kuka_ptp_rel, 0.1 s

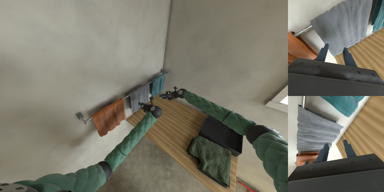R joints 59 35 -71 81 103 -37 7, 940 -56 1094, 31 79 -53, 39 -61 -68, 47. L joints 20 8 -35 109 -48 -94 26, 781 123 1118, 71 61 -36, 38 -76 -52, 47. Torso joints 933. Base. Head 9 37. Camera 152 9 1705, 78 12 -61, 15 -99 0

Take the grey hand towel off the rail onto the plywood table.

R: PTP_REL {A1 -1.02, A2 -0.64, A3 1.82, A4 -0.83, A5 2.60, A6 -0.42, A7 -0.94}
L: PTP_REL {A1 0.46, A2 0.86, A3 -1.17, A4 -0.09, A5 -1.05, A6 -0.46, A7 -2.48}
